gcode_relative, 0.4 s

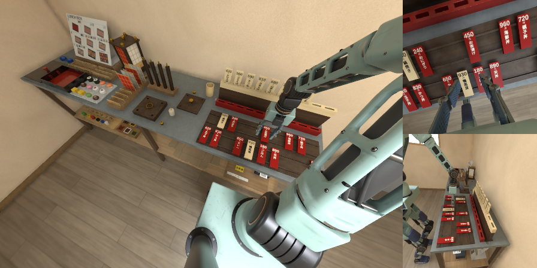R 444 -1 139, -1 -1 -100, -1 -100 1, 55. Base. Camera -17 161 718, 49 20 -85, 38 -92 0

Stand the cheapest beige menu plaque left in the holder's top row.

G91 G1 X-23.2 Y25.7 Z-48.4 A0.8 B15.0 C0.4 S54.9
